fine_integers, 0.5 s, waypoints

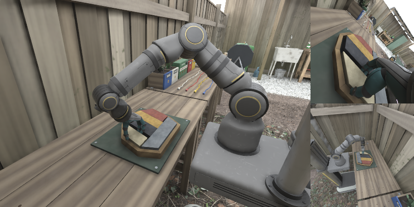R 416 126 887, 0 0 -100, -30 -95 0, 46, tips 13 9 105, 18 68 105, 3 68 105. Base. Camera 116 556 1260, 40 -81 -42, -89 -45 3
41640,12649,88729,31036,-4730,-19,4599,1343,935,10472,1804,6778,10535,341,6809,10513,0,0,0

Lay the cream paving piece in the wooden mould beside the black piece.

41646,12827,88374,31082,-4621,-31,5314,1333,515,10476,1786,7187,10535,326,7262,10512,19,-53,0
